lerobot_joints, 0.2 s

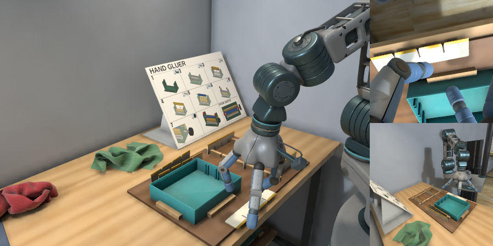R joints 60 -111 -2 130 11 47 21, 361 57 73, 14 -3 -99, 92 38 12, 36, tips 0 -10 158, 124 0 138, 0 45 157, -124 0 138. Torso joints 506. Camera 156 649 497, 50 -77 -38, -84 -54 -2
{"j1.pos": 59.5, "j2.pos": -111.4, "j3.pos": -1.6, "j4.pos": 130.0, "j5.pos": 10.7, "j6.pos": 47.3, "j7.pos": 21.3, "grip.pos": 23, "thumb_x.pos": 0.0, "thumb_y.pos": -9.8, "thumb_z.pos": 157.8, "index_x.pos": 123.7, "index_y.pos": 0.0, "index_z.pos": 138.4, "middle_x.pos": 0.0, "middle_y.pos": 45.4, "middle_z.pos": 157.5, "ring_x.pos": -123.7, "ring_y.pos": 0.0, "ring_z.pos": 138.4, "t1.pos": 506.2}

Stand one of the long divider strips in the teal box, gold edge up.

{"j1.pos": 60.6, "j2.pos": -112.1, "j3.pos": -0.8, "j4.pos": 130.1, "j5.pos": 10.0, "j6.pos": 46.2, "j7.pos": 33.8, "grip.pos": 22, "thumb_x.pos": 0.0, "thumb_y.pos": -9.7, "thumb_z.pos": 157.8, "index_x.pos": 124.2, "index_y.pos": 0.0, "index_z.pos": 138.4, "middle_x.pos": 0.0, "middle_y.pos": 45.0, "middle_z.pos": 157.4, "ring_x.pos": -124.2, "ring_y.pos": 0.0, "ring_z.pos": 138.4, "t1.pos": 506.2}
